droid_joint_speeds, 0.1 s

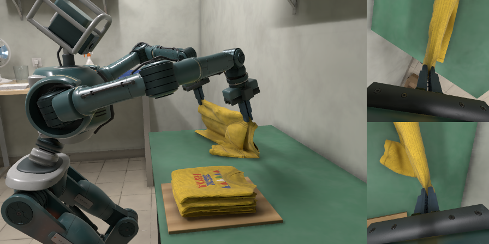R joints 107 22 -98 65 -83 79 -65, 627 -119 949, 30 10 -95, 90 29 32, 4. L joints 122 40 -111 99 96 -82 -17, 519 203 946, 29 10 -95, -91 -29 -31, 4. Torso joints 252. Base. Camera 322 -1084 1200, 9 96 -26, 100 -9 -2

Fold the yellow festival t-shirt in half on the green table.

[-0.01, 0.32, -0.04, 0.61, -0.22, -0.30, 0.33, 1.00, 0.04, 0.10, -0.07, 0.46, -0.34, 0.13, 0.39, 0.99, 0.002, 0.000, 0.000, 0.00]
